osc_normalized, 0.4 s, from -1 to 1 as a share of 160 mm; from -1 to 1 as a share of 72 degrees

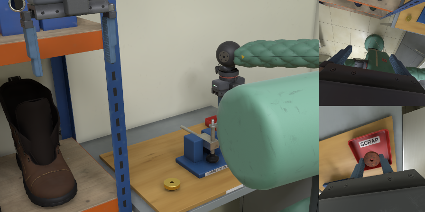R 813 -500 985, 0 0 -100, -4 -100 0, 43. L 414 163 1363, 0 0 -100, 0 -100 0, 110. Base. Camera -172 354 1515, 81 -47 -36, -52 -86 -4

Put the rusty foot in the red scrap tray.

[-0.004, -0.001, -0.016, 0.000, 0.000, 0.000, 0.40, 0.000, -0.003, 0.000, 0.000, 0.000, 0.000, -1.00, 0.000, 0.000, 0.000]
